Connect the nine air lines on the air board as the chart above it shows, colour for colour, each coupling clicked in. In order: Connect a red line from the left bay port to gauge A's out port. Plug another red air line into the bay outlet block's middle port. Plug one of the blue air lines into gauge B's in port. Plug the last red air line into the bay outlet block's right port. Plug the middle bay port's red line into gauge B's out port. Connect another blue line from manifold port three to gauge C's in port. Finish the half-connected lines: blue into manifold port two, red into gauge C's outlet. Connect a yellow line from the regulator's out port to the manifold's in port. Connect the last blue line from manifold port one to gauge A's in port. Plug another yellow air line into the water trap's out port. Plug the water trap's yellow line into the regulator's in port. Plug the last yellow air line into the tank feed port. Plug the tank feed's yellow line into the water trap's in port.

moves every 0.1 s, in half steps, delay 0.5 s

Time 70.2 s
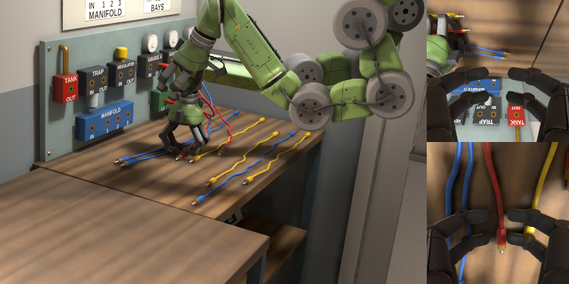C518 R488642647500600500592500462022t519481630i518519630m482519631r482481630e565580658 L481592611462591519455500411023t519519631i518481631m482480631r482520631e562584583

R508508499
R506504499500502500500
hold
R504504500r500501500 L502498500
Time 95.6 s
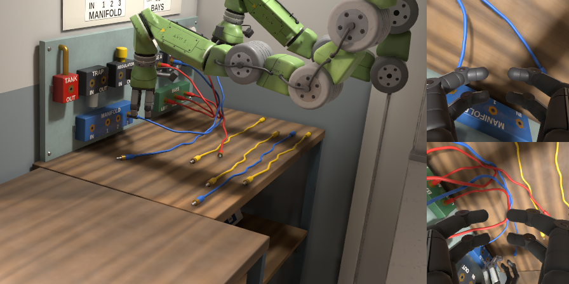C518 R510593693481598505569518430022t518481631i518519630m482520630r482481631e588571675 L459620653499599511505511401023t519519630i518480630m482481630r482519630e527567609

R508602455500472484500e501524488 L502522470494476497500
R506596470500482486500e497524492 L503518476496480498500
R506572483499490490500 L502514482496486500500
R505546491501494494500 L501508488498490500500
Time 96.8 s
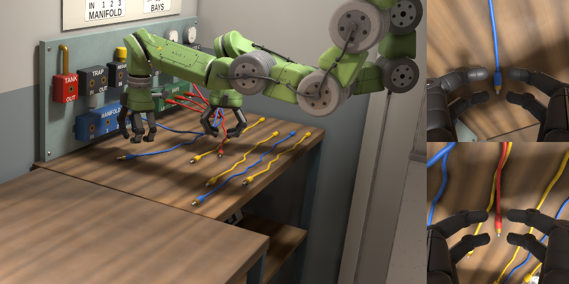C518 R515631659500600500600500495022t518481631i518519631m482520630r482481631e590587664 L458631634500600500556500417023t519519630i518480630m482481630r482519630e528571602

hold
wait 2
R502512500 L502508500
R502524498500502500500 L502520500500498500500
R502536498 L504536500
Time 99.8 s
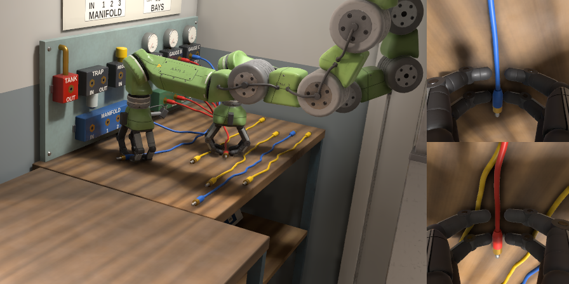C518 R519644659499600500600501502014t519485630i518515631m482515630r482485631e595594665 L458644634500600500558500418012t518514630i518486630m482485631r482514631e528577602

Ri500495500 Li500505500
Ri500495500 Lt500496500i500506500m500500501
Ri500495500 Lt500495496i500510494m500509496r500490495
Rt500500501i500497500 Lt500487490i500521484m500520487r500479486
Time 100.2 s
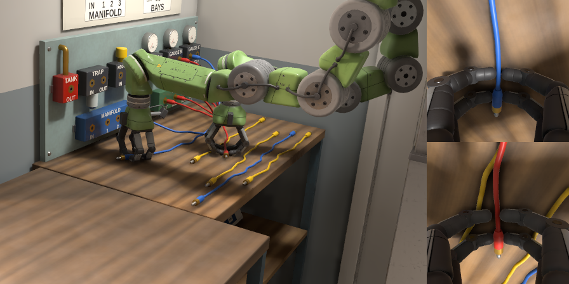C518 R519644659499600500600501502008t519485630i518509631m482514631r482486631e595594665 L458644634500600500558500418004t518511631i518491631m482485630r482514631e528577602

Rt500507498i500491494m500490495r500510495 Lt501480484i500529474m500528478r500471478
Rt500515492i500481484m500479486r500521486 Lm500528479
Rt500521486i500472474m500471477r500529477
Rm500472479r500529478 Li500527478m500527481
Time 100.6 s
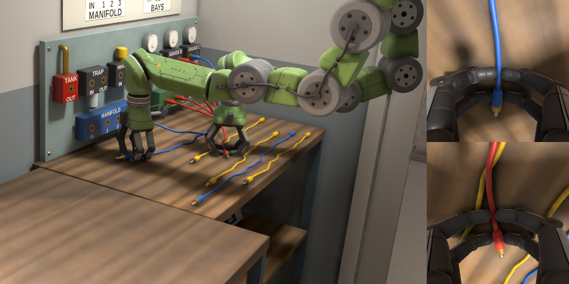C518 R519644659499600500600501502004t519484630i518504631m482514631r482486631e595594665 L458644634500600500558500418002t518510631i518492632m482486630r482513630e528577602

Rr500529479 Lt499482487
Ri500473476m500474481
hold
Li500528477
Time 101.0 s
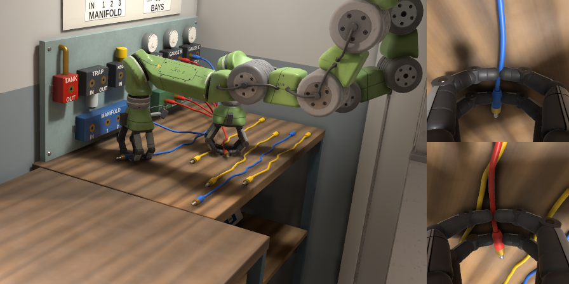C518 R519644659499600500600501502001t519487629i518503630m482512629r482487629e595594665 L458645634500600500558500418000t519508629i518494629m482488628r482511628e528577602

hold
R506500501 L502498500
R506492501 L502492500
R504476502 L502484500
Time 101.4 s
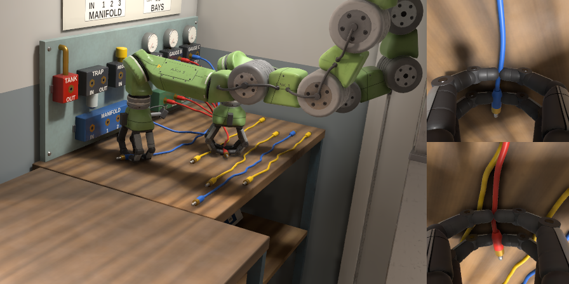C518 R519644658499600500600501502000t519487629i518503629m482511628r482487629e595594665 L458645634500600500558500418000t519508629i518494629m482488628r482511628e529577602

R501452504498502500500 L502476500500502500500t500481486
R503428510500506504500t499519488 L504468502500504500500
R503408521498512516500 L503462504500506500500
R504392533497520524500 L505458509502510502500r500473480
R502384547497526524500t501518488 L506456515502516502500
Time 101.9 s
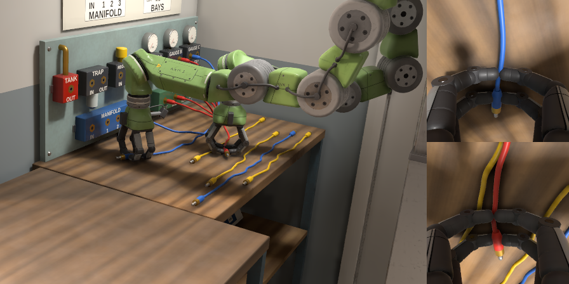C518 R519642659500600500600500502000t519488629i518503629m482511628r482487629e595593665 L458643634500600500558500418000t518509630i518494630m482488628r482511628e529577602

R501386561496534520500e500472516 L506456519504524502500
R497402574494542515500e487478521 L505458525506532503500
R493420590493550511500i500472475e479478526 L504462529506538501500
R493442604492558503500e470474531 L506464533508542501500
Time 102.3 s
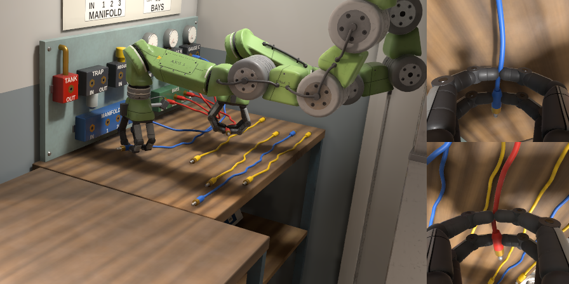C518 R519623663489599499599511493000t518489628i518503629m482511628r482487629e599587666 L458636635499600501554501416000t519508630i518494630m482488628r482511628e529574602

R494456616490564499500 L508470533508542501500
R493466620490566501500 L508474531508542501500m500528480
R493470620488568499500e466466548 L508476531510544501500e493496505
R493470620487570494500e474484529 L508482533510544499500e489498511
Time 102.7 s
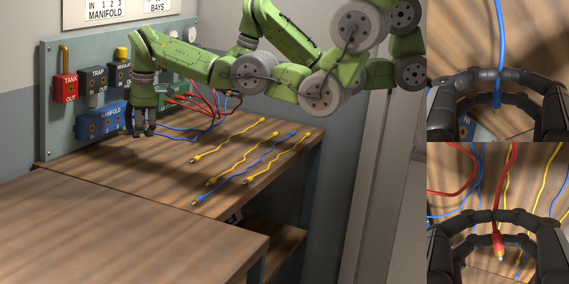C518 R518604676477597500592522468000t519488629i518503630m482511628r482487629e599583669 L459628639498600504537504407000t519508630i518494630m482488628r482511628e530572603

R493472620485570492500 L508494533508544499500
R491476622483570490500 L506502531508542499500
R491480622483570490500 L504508529508536499500
R491488620485570490500 L505514525506532497500
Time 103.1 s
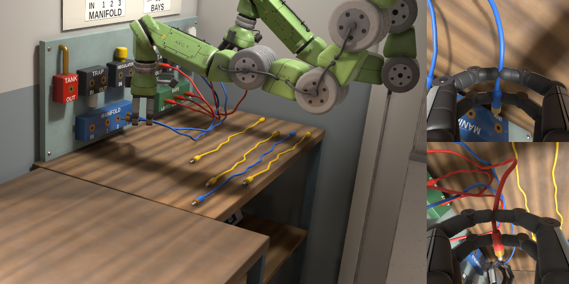C518 R516594704478598503561516423000t519488629i518503630m482511628r482487629e591573680 L460621648500599511501511401000t519508630i518494630m482488628r482511628e529569605

R494498616487568490500 L503520521504526499500
R494510610487564492500 L500524514504518499500
R494524596489554493500 L497526510504512500500
R491536571495540495500t499519486m500473481 L493522505502506500500t500481485
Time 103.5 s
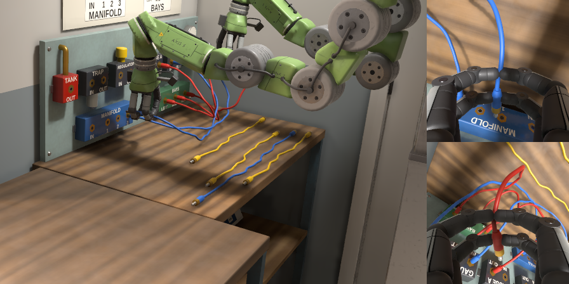C518 R515589731487599499514501401000t519489629i518503630m482511628r482487629e582560694 L461621655505598517471517406000t519508630i518494630m482488628r482511628e526569608

R488542545498526498500r500530478 L491518505
R485538522i500471474 L492512503
R483528508 L494506501
R486514502t499519486 L496502500
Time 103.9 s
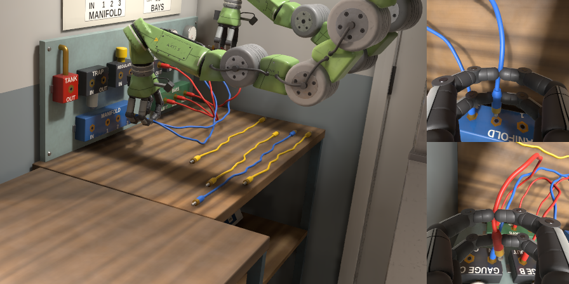C518 R514590753492599493471491405000t519489629i518503630m482511628r482487629e576551707 L461626659509598518458520412000t519508630i518494630m482488628r482511628e524569610

R492504499 L496500500
hold
R500500496i500470473
hold
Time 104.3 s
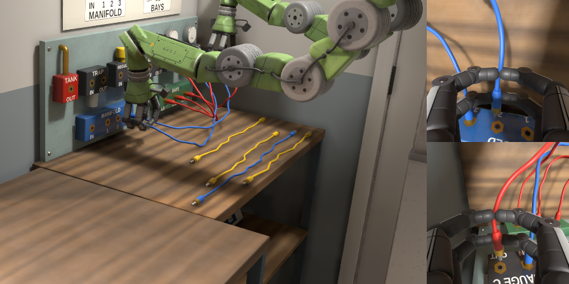C518 R511599763494599491456489411000t519489630i518504631m482510628r482487629e571551717 L459630660510598518456521412000t519508630i518494629m482488628r482511628e521570611

L502498498500502500500
hold
Rm500472480
hold
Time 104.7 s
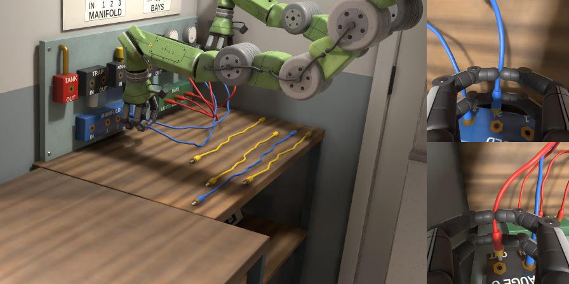C518 R509600763493599491456489411000t518489630i518504631m482511628r482487630e570551717 L458630661510598518456521412000t519508630i518494629m482488628r482511628e521569612

hold
R503498494 L504498497
hold
hold
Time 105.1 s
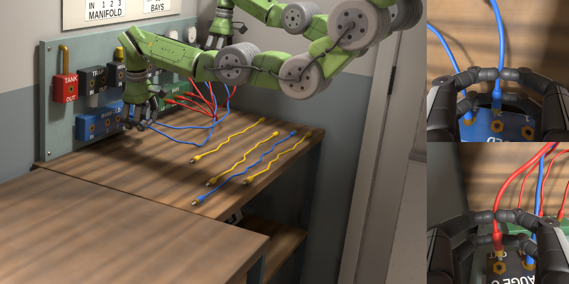C518 R509600763493599491456489411000t518489630i518503630m482511628r482487630e570551717 L458630661510598518456521413000t519508630i518494629m482488628r482511628e520569612

hold
hold
R504498497
hold
hold
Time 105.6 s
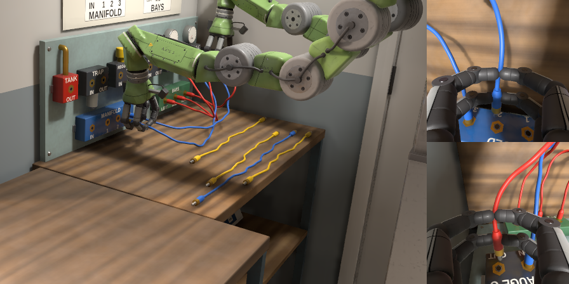C518 R509600763493599491456489411000t518489630i518503631m482510628r482487630e570552716 L459630660510598518456521413000t519508630i518494629m482488628r482511628e521569611

hold
hold
Rr500531477
hold
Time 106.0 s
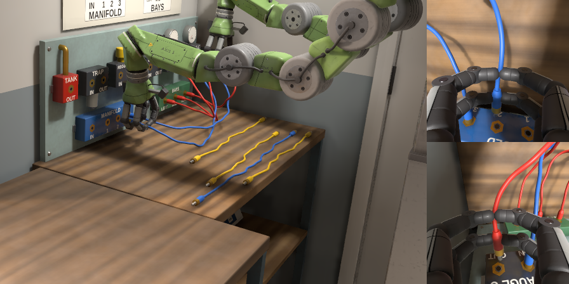C518 R509600762493599491456489411000t518489630i518503631m482510628r482487630e570552716 L459630660510598518456521413000t519508630i518494629m482488628r482511628e521569611

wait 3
R490496501500510498500 L492496501500496502500
R479494503500518498500 L481494506502492502500
R479494505500514498500 L481496508
R483498504 L485498506
R487498504 L487498504
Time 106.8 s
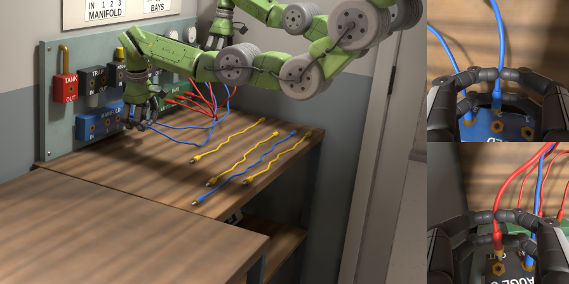C518 R509600762493599491456489411000t518489630i518504631m482511629r482487630e570552716 L459630660510598518456521413000t519508630i518494629m482488628r482511628e521569611

R490498503 L490498503
L496496501
R500496498
L500498498
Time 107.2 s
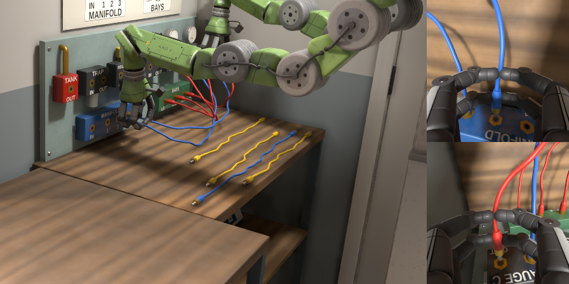C518 R506599764494599492449490415000t518489630i518503631m482511629r482487630e567548718 L455630662508598519459521411000t519508630i518494629m482488628r482511628e518567613

hold
hold
R492494501 L494496503
R485488504 L485496506
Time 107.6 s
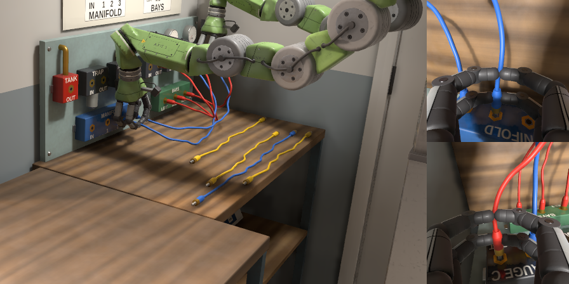C518 R503600765494599492448490415000t518489630i518504631m482511629r482487630e565546719 L453630663508598519458521411000t519508630i518494629m482488629r482511629e516565614

R479486507 L477494509
R477492507 L476494511
R477492507m500472478 L479492509e483474510
L485496506e491494505
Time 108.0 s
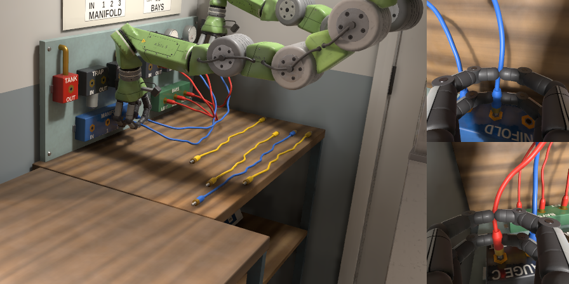C518 R503599765494599492448490415000t518489630i518504631m482511629r482487630e564545720 L453630663508598519458521411000t519508630i518494629m482488629r482511629e515564614

R490494501t501520485e500508500 L489494505
R494496499m500471477e504524497 L494496503
R500500498e506534497 L500498500
R505502495e509534493 L504498497e513526494
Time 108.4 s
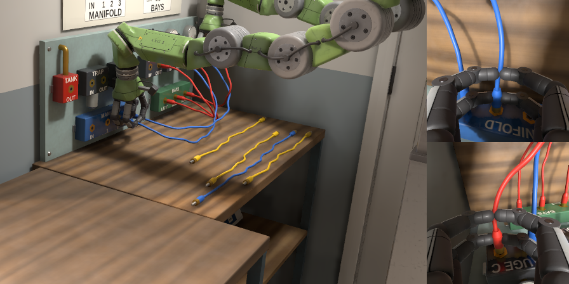C518 R501598766495599491448490415000t518489630i518504631m482511630r482488631e561538722 L450630664509598519458521411000t519508630i518494629m482488629r482511629e511559617

R507500493e506520497 L504500497e508524497
R505500495e502506500 Le502508500
R500498498e496494503 L500496498e496494501
R498496498m500472478 L496496500
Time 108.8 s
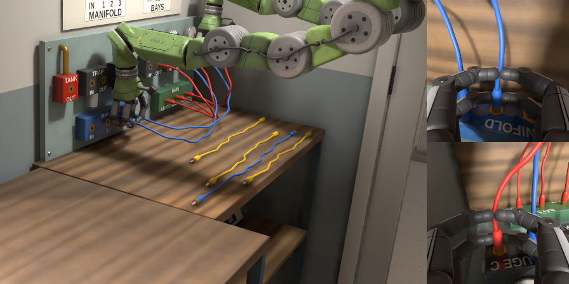C518 R501598766494599492448490415000t519488631i518503631m482511630r482488631e562543721 L450630664508598519458520411000t519508630i518494629m482488629r482511629e512561616

hold
hold
R498498498
hold
